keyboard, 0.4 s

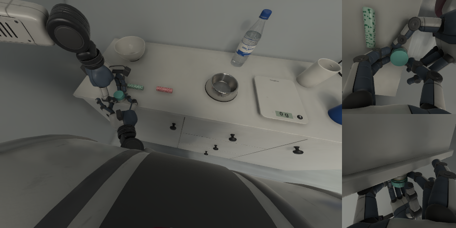R -211 395 277, -35 8 93, -94 0 -35, 31, tips 0 -26 145, 23 78 145, 0 23 147, -23 78 145. L -221 372 286, 1 100 0, -10 0 -100, 39, tips 0 29 144, 23 -27 147, 0 -28 147, -23 -97 134. Camera 405, 0 89 46, 100 0 0

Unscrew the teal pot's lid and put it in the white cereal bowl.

R> f2 w1 x15 index 0 2 -1 middle 0 1 1 ring 0 2 -1 L> a1 r2
